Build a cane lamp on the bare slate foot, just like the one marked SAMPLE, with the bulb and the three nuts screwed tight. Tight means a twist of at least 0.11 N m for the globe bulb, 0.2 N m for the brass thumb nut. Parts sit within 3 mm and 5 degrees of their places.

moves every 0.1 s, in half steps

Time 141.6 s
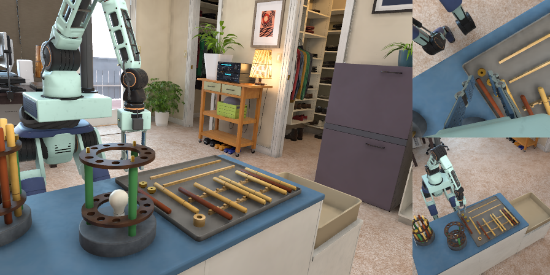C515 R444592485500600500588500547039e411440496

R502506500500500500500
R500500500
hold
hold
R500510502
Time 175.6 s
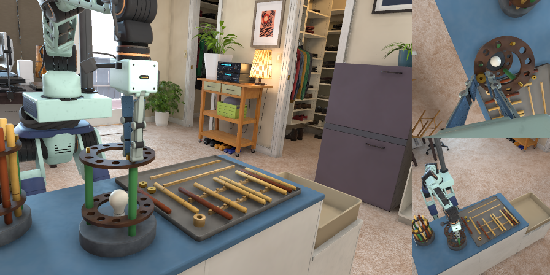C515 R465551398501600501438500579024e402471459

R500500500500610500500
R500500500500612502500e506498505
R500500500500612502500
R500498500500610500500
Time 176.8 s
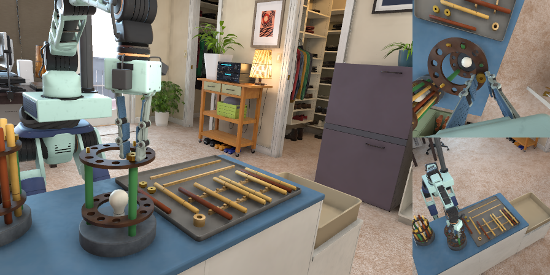C515 R465551398500600501592500460024e409468465

R500498500500612500500
R500498500500596500500
R500500500500490500500
hold
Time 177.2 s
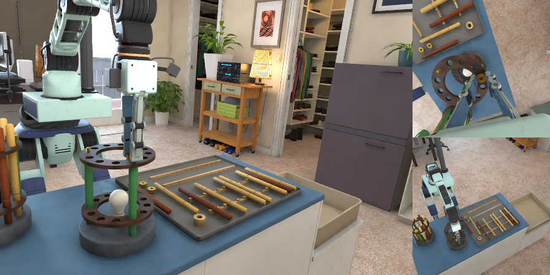C515 R465551398500600501565500424024e411468466

hold
hold
hold
R500500500500504500500
R500500500500508500500
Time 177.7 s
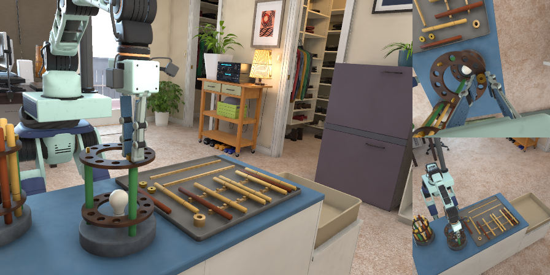C515 R465551398500600501570500429024e411468466

R500500500500508500500
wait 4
R500502500
hold
hold
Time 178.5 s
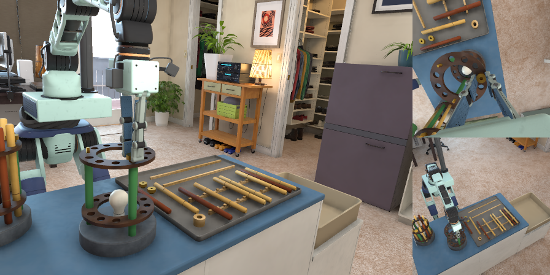C515 R465551398500600501568500427024e411468466

R500502500500510500500
R500502500500516500500
R500502500500514500500
hold
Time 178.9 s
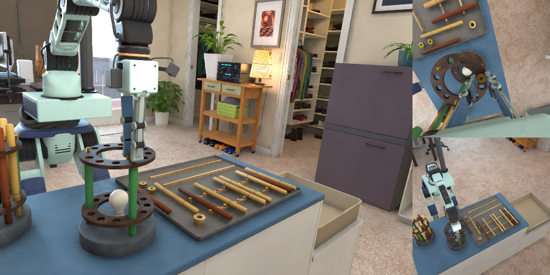C515 R465551398500600501563500423024e411468466

hold
R500502500500502500511
hold
hold
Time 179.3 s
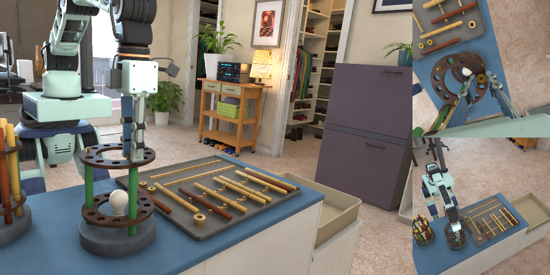C515 R464552398500600501562500422032e411468466

hold
hold
hold
R500480500
R500456500
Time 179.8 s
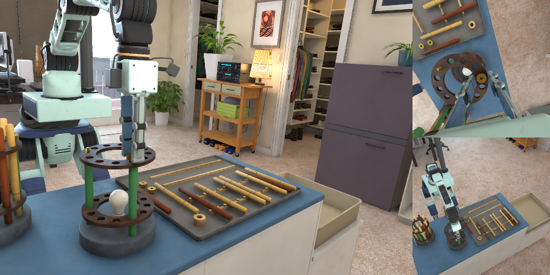C515 R465550398500600501562500421035e411467466

R500424504500498500500
R499404510500490500504
R496404526500474500500
R493424541500458500500
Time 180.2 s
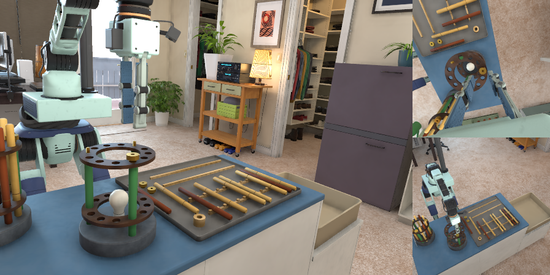C515 R464531400501600500569500428039e409461469

R492462551500448502500
R493500555502442502500
R493524555502440500500
R493532555500440500500
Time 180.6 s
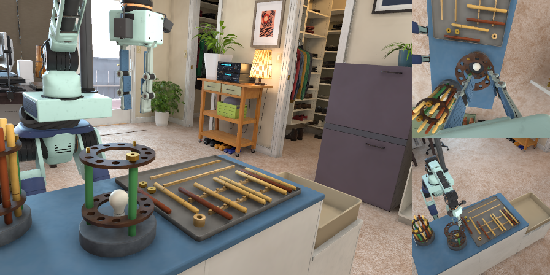C515 R463528410500600501591500458039e404449477

R493532555500442500500
R495532555502440500500e473472516
R493532555502440500500e473476512
R491534557500440500500
